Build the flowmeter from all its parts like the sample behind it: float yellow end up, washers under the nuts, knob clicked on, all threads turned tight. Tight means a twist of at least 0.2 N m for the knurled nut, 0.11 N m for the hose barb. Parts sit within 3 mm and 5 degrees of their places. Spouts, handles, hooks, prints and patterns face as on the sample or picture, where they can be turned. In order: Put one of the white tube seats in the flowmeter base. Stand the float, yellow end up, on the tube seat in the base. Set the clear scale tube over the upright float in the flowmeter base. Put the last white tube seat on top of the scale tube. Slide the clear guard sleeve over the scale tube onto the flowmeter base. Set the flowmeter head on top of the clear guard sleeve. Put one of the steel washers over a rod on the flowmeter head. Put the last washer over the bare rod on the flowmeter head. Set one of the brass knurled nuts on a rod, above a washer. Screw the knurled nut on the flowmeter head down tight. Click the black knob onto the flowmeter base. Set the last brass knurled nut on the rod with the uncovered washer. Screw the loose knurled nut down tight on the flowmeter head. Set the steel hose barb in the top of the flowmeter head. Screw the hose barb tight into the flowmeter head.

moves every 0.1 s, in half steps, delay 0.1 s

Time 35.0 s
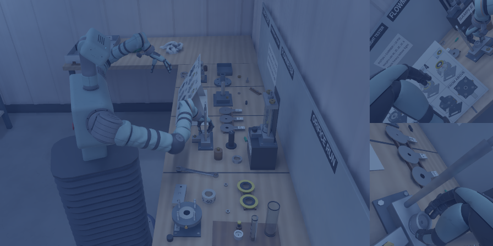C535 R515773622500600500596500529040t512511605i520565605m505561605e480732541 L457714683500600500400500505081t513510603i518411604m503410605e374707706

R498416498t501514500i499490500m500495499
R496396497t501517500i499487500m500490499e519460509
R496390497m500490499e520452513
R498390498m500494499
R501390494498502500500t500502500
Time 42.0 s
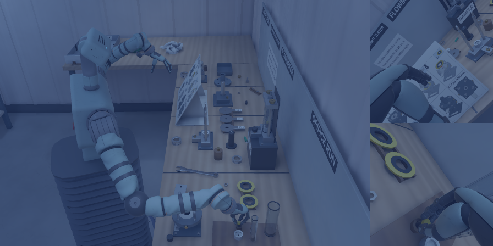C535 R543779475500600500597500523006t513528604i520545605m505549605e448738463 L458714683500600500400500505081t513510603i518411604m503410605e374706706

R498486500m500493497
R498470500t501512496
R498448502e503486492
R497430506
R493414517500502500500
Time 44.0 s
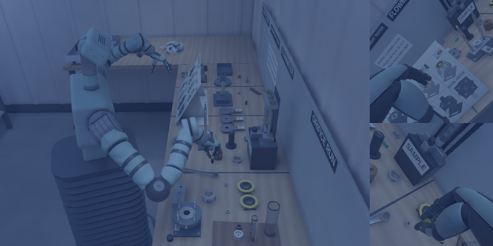C535 R519749543500600499598500517005t513529604i520545605m506550605e468732475 L458714683500600500400500505081t513510603i518411604m503410605e374706706

R461500601
R463498599
R463498599500500500500e530512598
R463500601500502500500
R463498601
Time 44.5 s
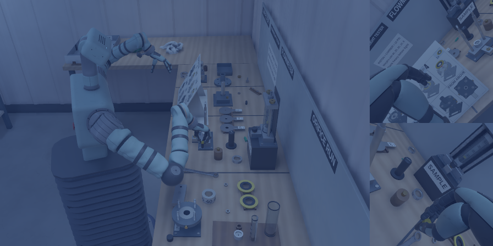C535 R509750571500600499599500516005t513529604i520544605m505549605e479735499 L457714683500600500400500505081t513510603i518411604m503410605e374706706

R461498599
R461498597502502500500
R463498597
R463498597e489496600
R464498595e491480592
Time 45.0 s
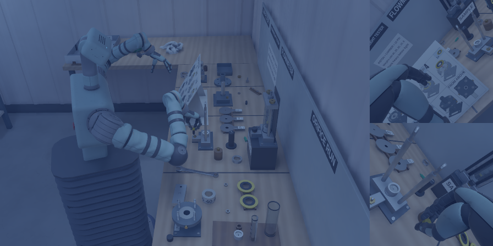C535 R499750600500600499599500514005t513529604i520544605m505549605e482734527 L457714683500600500400500505081t513510603i518411604m503410605e374706706

R478500583502502500500e504456574
R501500569e511444555
R533502544e509458532
R559504522e508474512
R574508506
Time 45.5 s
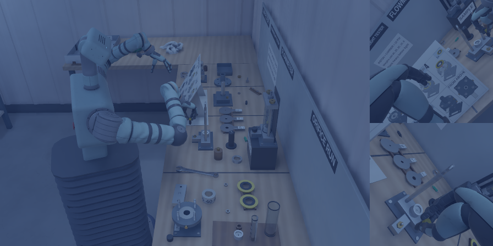C535 R497752622500600499599500513005t513529604i520544605m505549605e482724545 L457714683500600500400500505081t513510603i518411604m503410605e374706706

R578516495
R562530492
R542544493502500498500
R523540494
R509526493
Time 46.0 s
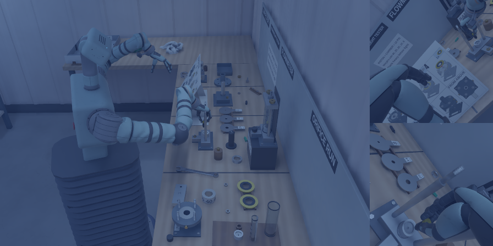C535 R514759623500600499599500513005t513529604i520544605m505549605e483722545 L458714683500600500400500505081t513510603i518411604m503410605e374706706

R501512494
hold
hold
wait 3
R499496496
hold
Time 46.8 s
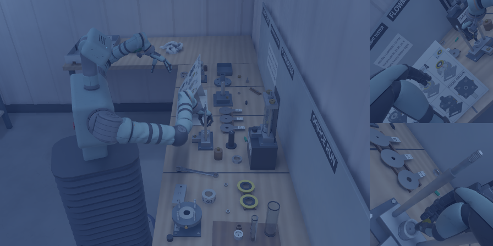C535 R516763622500600500599500513005t513529604i520544605m505549605e483724544 L457714683500600500400500505081t513510603i518411604m503410605e374706706

R499496496
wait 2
R498500498502500498500t502511497i499496498m499491496
R498502500504500499500
R500506500504500499500
R500512500504500499500
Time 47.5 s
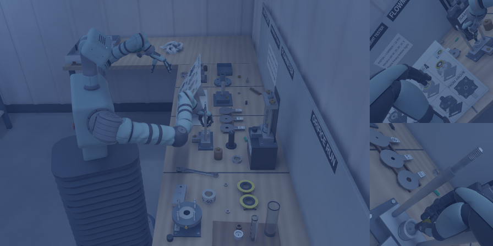C535 R516764622501600501599499513005t514529604i520544605m504548605e483724543 L457714683500600500400500505081t513510603i518411604m503410605e374706706

R498514498502500498500t500512496m500493497
R498512498
R498508498
R498506498
Rt498511496
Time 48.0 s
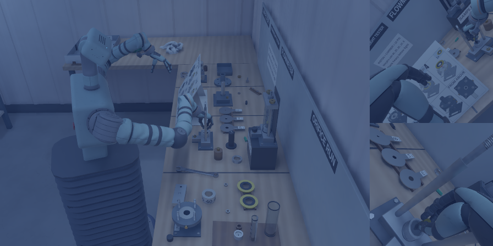C535 R516768623502600503599498513004t514530604i520544605m504548605e482726543 L457714683500600500400500505081t513510603i518411604m503410605e374706706

hold
hold
Rt500506498i499498499m500496498
Rt501500500i500501500m500499500
Rt501499500m500501500
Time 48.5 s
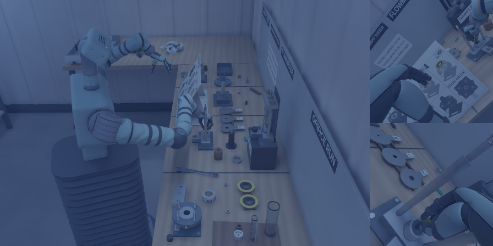C535 R516769623502600503599498513004t514530604i520544605m504549605e482726543 L457714683500600500400500505081t513510603i518411604m503410605e374706706

Rt500498500i500502500m500502500
Rt500498500i500502500
R498498498t500498500i500503500m500503500
Rt500492500i500512500m500508500
Rt499487500i500517500m501513500
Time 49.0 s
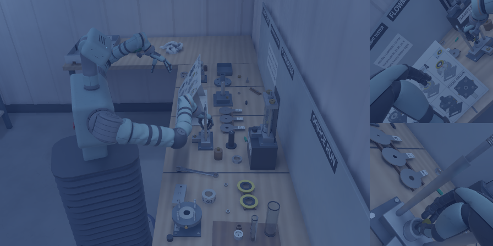C535 R516769623502600503599498513010t514527604i520547605m504551605e482726543 L457714683500600500400500505081t513510603i518411604m503410605e374706706

Rt499487500i500517500m501513500
hold
hold
Rm501502500
hold
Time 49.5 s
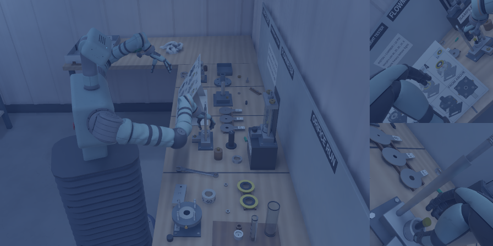C535 R516769623502600503599498513040t513513605i520566605m505566605e482727543 L457714683500600500400500505081t513510603i518411604m503410605e374706706

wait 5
R499496496
hold
R498490498
R498478498
R490468498
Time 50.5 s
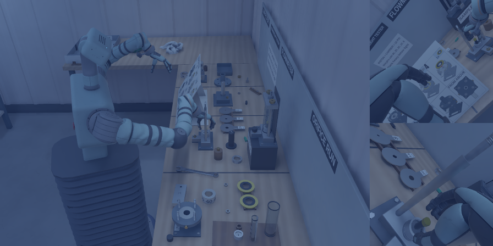C535 R516768622502600503599498513042t513512604i520566605m506567605e482726543 L457714683500600500400500505081t513510603i518411604m503410605e374706706

R480462499e506488503
R458464499e501494504
R429476500e491510507
R418486494e487522506
R424488483
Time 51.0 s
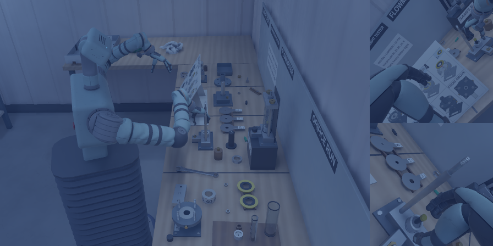C535 R507760623502600503599498513042t513512604i520566605m506567605e482726543 L458714683500600500400500505081t513510603i518411604m503410605e374706706

R445488464
R477488441498502500500
R505490420498504502500
R526490403
R536490396500504502500
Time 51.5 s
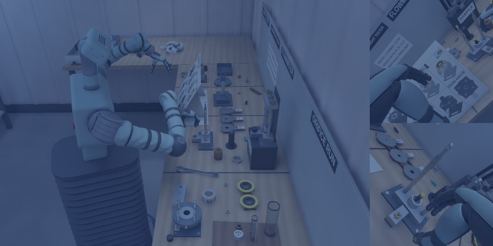C535 R496758611502600503599498512042t513512604i520566605m506567605e481732534 L457714683500600500400500505081t513510603i518411604m503410605e374706706

R540490395
R540490395498504500500e507486400
R540490395
R540490395498504502500
R538490395
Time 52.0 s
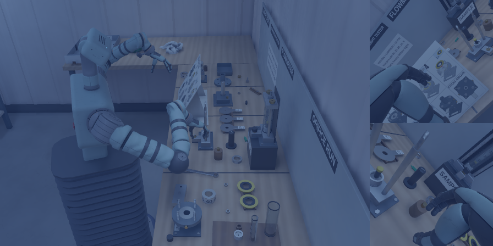C535 R507755583502600503600498509042t513512604i520566605m506567605e483731506 L457714683500600500400500505081t513510603i518411604m503410605e374707706

R538490395498504500500
R538490395
R540490397500504500500
R540488397
R538488397498504500500
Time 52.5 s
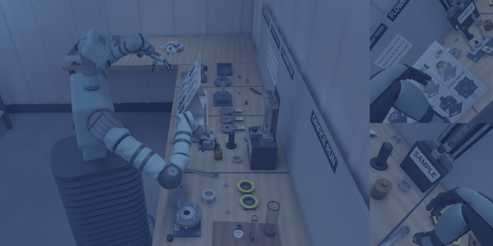C535 R518753554501600502600499506042t513512604i520566605m506567605e476724480 L457714683500600500400500505081t513510603i518411604m503410605e374707706

R538490397
R538490397500504500500
R538490397
R537488399498504500500
R537488399
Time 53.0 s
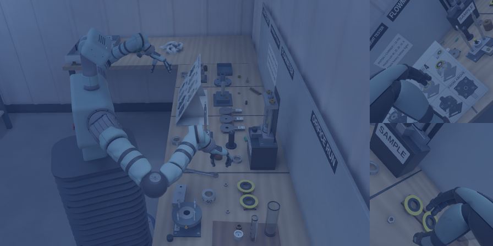C535 R529751526501600502600499504042t513512604i520566605m506567605e464714461 L458714683500600500400500505081t513510603i518411604m503410605e374707706

R537490399500504500500e466478470
R537490399500504500500
R538490397
R538490397498504500500
R537488399
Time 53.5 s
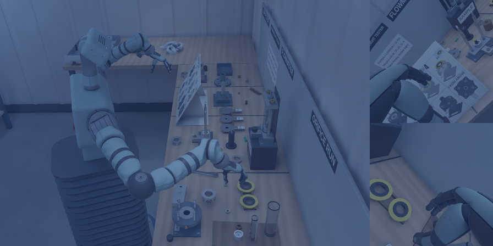C535 R540749498500600502600500501042t513512604i520566605m506567605e456707453 L458714683500600500400500505081t513510603i518411604m503410605e374707706

R537488399498502500500
R537490401498504500500
R536490405
R530494416498502500500
R523502435498502500500
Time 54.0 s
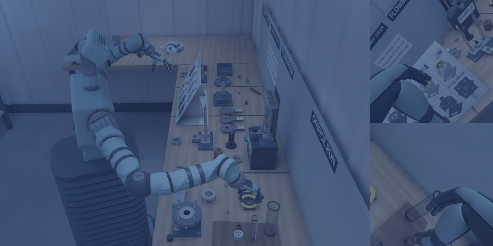C535 R551747470500600501600500498042t513512604i520566605m506567605e456705453 L458714683500600500400500505081t513510603i518411604m503410605e374707706

R515510458498502500500
R505518481498502500500
R501516496
R498504500
hold
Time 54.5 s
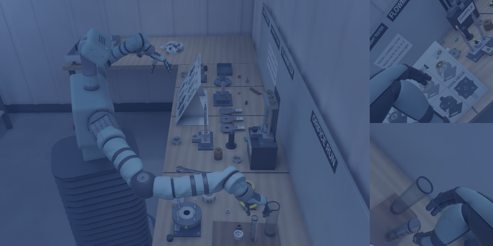C535 R555750459500600500600500496042t513512604i520566605m506567605e459708455 L458714683500600500400500505081t513510603i518411604m503410605e374707706

hold
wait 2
R498498502
R497498504
hold
R498496502
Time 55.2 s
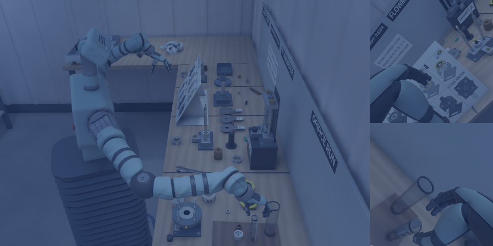C535 R555750459500600500600500496042t513512604i520566605m506567605e459708455 L458714683500600500400500505081t513510603i518411604m503410605e374706706

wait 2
R496500501500502500500
R493506503500506500500
R493518503498508498500
R491526503498508498500
R494530501500504500500
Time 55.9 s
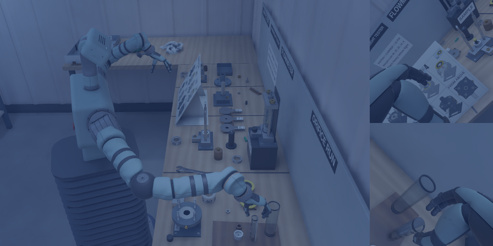C535 R555753460500600500600500493042t513512604i520566605m506567605e458709455 L458714683500600500400500505081t513510603i518411604m503410605e374706706

R496530499
R498522502
R498512500
R498504500
hold
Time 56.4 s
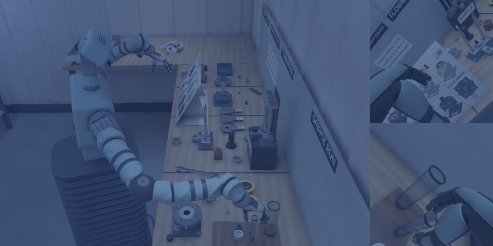C535 R554760460500600500600500491042t513512604i520566605m506567605e457712456 L458714683500600500400500505081t513510603i518411604m503410605e374707706

hold
R498496502
hold
R498496502
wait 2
Rt500503500i500497500m500497500
Rt500506500i500495500m500495500
Rm500495500
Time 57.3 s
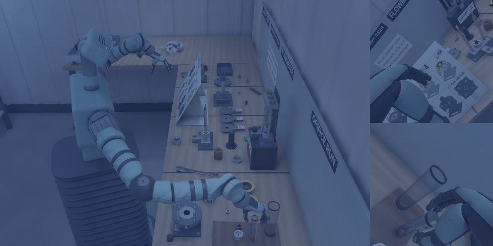C535 R554760460500600500600500491040t513513605i520565605m506565605e458712456 L458714683500600500400500505081t513510603i518411604m503410605e374706706

Rt500505500i500495500m500495500
Rt500504500i500495500m500495500
Rt500504500i500495500m500495500
Rt500504500i500495500m500495500
Rt500504500i500495500m500495500
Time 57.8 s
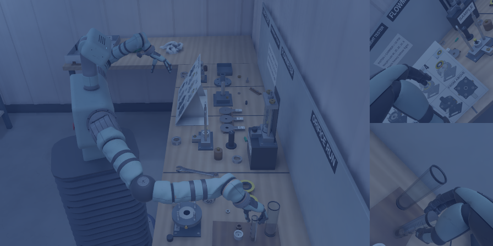C535 R554760460500600500600500491025t513520605i520558605m506558605e458712456 L458714683500600500400500505081t513510603i518411604m503410605e374707706

Rt499504500i500495500m500495500
Rt499502500i500495500m500494500
Rt500503499i499499500m500499499
Rt501508498i499498499m500498498
Rt501512497i499497499m499497498
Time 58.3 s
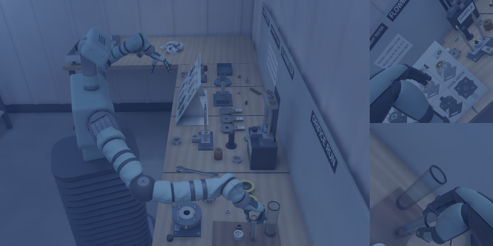C535 R554760460500600500600500491020t513521605i520553606m506554606e458712456 L458714683500600500400500505081t513510603i518411604m503410605e374706706

Rt501512497i499496498m499495498
Ri499494498m500494498
R498486502
R498472502
R498456500
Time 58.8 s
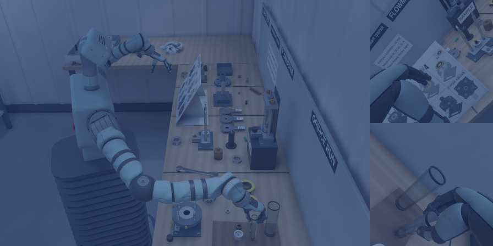C535 R554759460500600500600500491018t513524604i520553605m506554605e457712456 L458714683500600500400500505081t513510603i518411604m503410605e374707706

R496442501
R492428513
R487420526
R480432549
R472450570
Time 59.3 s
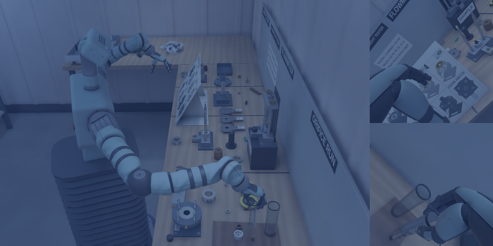C535 R553742465500600499600500491018t513523604i520553605m506554605e457703453 L458714683500600500400500505081t513510603i518411604m503410605e374706706

R465468585500498500500
R461482597
R459488599
R459490599
R459490599
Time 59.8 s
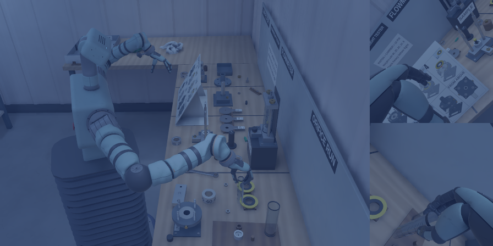C535 R543736489501600499600499491018t513523604i520553605m506554605e456697452 L458714683500600500400500505081t513510603i518411604m503410605e374706706

R461490599502498502500
R461490601e535522524
R459488601502498500500e538524529
R459488597
R461490597
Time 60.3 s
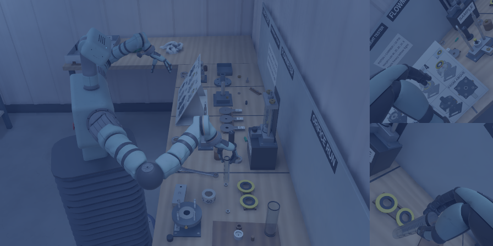C535 R532734517501600500600499492018t513523604i520553605m506554605e463700458 L458714683500600500400500505081t513510603i518411604m503410605e374706706

R461490597
R461488599500498500500
R459488599
R459488597
R459488597
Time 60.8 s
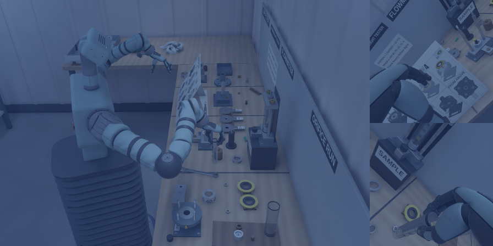C535 R522731544501600499600499493018t513523604i520553605m506554605e478702473 L458714683500600500400500505081t513510603i518411604m503410605e374706706

R459488597502498502500e549492585
R461490597e544490590
R461490597e537480591
R459488597e531474594
R459488597
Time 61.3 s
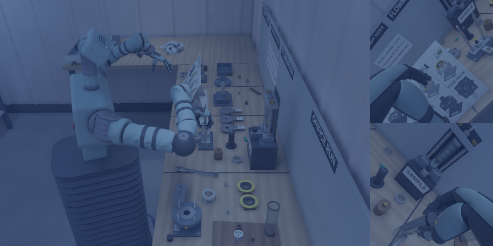C535 R511729572500600499600500494018t513523604i520553605m506554605e491698496 L458714683500600500400500505081t513510603i518411604m503410605e374706706

R460488595e516454598
R460488595502498500500
R460488595e498458599
R460486595e490460598
R460488593
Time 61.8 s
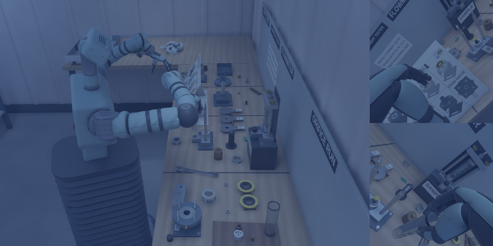C535 R501727599500600499600500495018t513523604i520553605m506554605e494686525 L458714683500600500400500505081t513510603i518411604m503410605e374706706

R465490589502498500500
R483490578
R504494563
R534498538e490534533
R560504518e498546512
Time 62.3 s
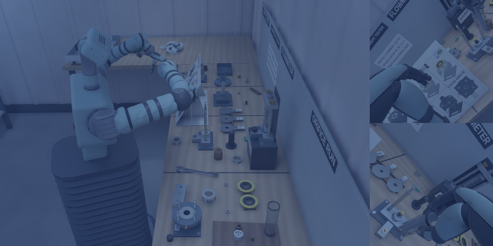C535 R496725621500600499600500495018t513523604i520553605m506554605e488682548 L457715683500600500400500505081t513510603i518411604m503410605e374706706

R575510502e502544498
R576518492e505542493
R558534491
R540546492
R521540493
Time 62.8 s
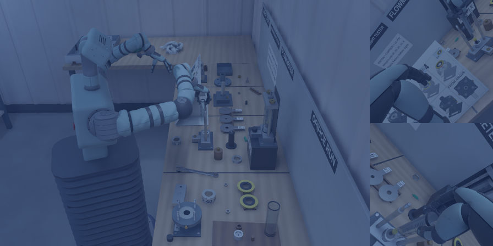C535 R514732623499600499600500495018t513523604i520553605m506554605e489693549 L458714683500600500400500505081t513510603i518411604m503410605e374706706

R505526495
R501512494
hold
hold
hold
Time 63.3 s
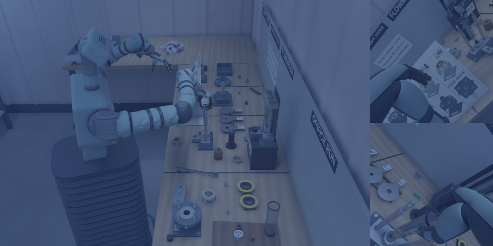C535 R516737622500600500600500496018t513523604i520553605m506554605e489697548 L457714683500600500400500505081t513510603i518411604m503410605e374706706

hold
hold
R497496495
R497496493
hold
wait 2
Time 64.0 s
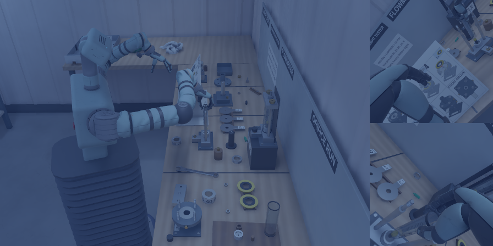C535 R516737622500600500600500496018t513523604i520553605m506554605e489697547 L457714683500600500400500505081t513510603i518411604m503410605e374706706

R498498498500502500500
R500500498500504500500
R500504498500506500500
R501506496500508498500
R501504496500508498500
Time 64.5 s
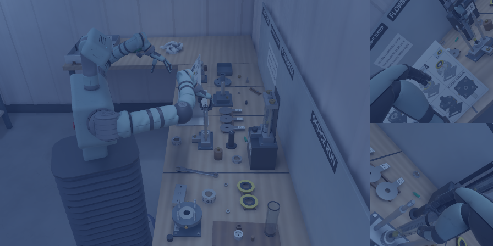C535 R516738622500600500600500492018t513523604i520553605m506554605e488698548 L457714683500600500400500505081t513510603i518411604m503410605e374706706

R500502498500506500500
hold
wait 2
R497496495
R497498495
R496500497
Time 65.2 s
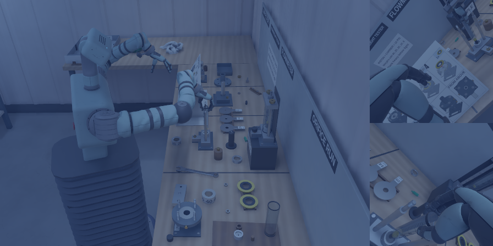C535 R516739622500600499599500489018t513523604i520553605m506554605e488698549 L457714683500600500400500505081t513510603i518411604m503410605e374706706

hold
R498498498
Rt501511497i500495499m499494498
hold
hold
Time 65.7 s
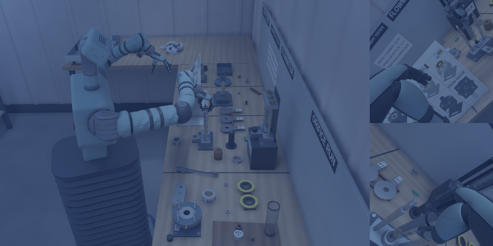C535 R516740622500600499599500489017t513524604i520553605m505554605e488698549 L457714683500600500400500505081t513510603i518411604m503410605e374706706

R499500496
R499504496
R498506498
R496510497
R497518495
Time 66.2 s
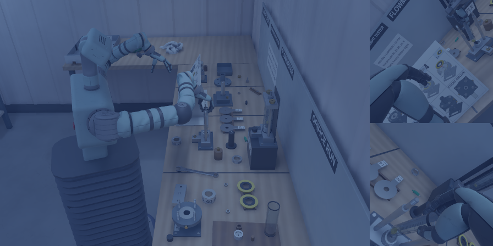C535 R516742622500600499599500489017t513524604i521553605m505554605e488699549 L457714683500600500400500505081t513510603i518411604m503410605e374706706

R495524495
R495524495
R499514496
R498514498
R498514498
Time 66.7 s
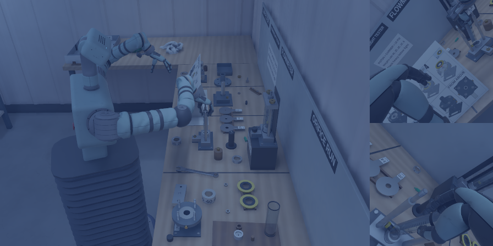C535 R516746621501600500599499489017t513524604i521553605m505554605e488702549 L457714683500600500400500505081t513510603i518411604m503410605e374706706

R500510498
hold
hold
hold
hold
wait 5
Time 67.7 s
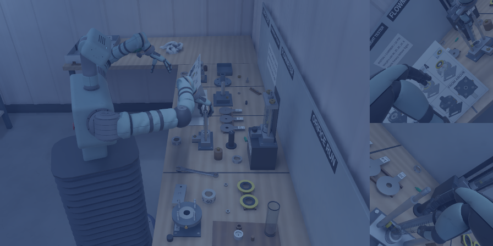C535 R516748622501600500599499489016t513524604i521552605m505554605e488703549 L457714683500600500400500505081t513510603i518411604m503410605e374706706

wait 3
R498502498
R498496498
R498488498
R499472496
R499460496
R496462497
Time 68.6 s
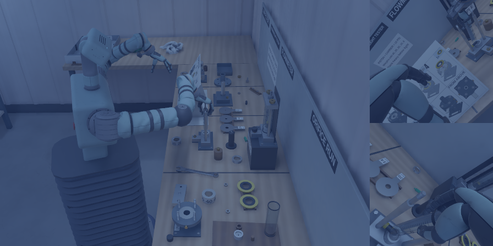C535 R516744622500600499599500489017t513524604i521553605m505554605e488701549 L458715683500600500400500505081t513510603i518411604m503410605e374706706

R496472497
R498484498
hold
hold
hold
hold
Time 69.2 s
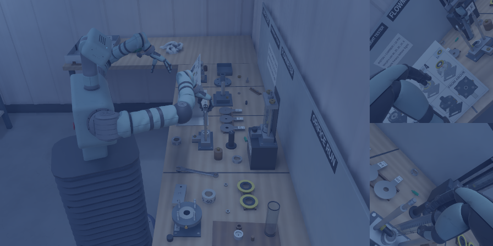C535 R516740622500600499599500489017t513524604i521553605m505554605e488698549 L458714683500600500400500505081t513510603i518411604m503410605e374706706

Li499500500m500506500
Li498500500m500528495
Li496500500m501547477
Li496500500m502544463
Lm503525466
hold
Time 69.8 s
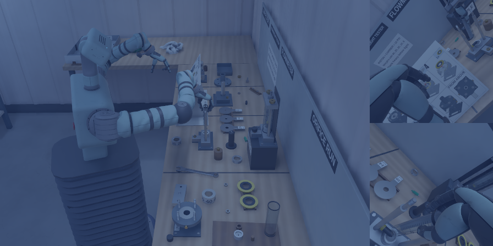C535 R516740622500600499599500489017t513524604i521553605m505554605e488698549 L457714683500600500400500505065t513510603i514411604m504455585e374706706

Rt500510497i498495498 Lm500502493
Lm500501495
R497496495 L499496496t500498501i500503501
R493488491500498500500 L506496489t500492501i500508501
R490476486500494500500 L515496480502500500500t500488501i500512501
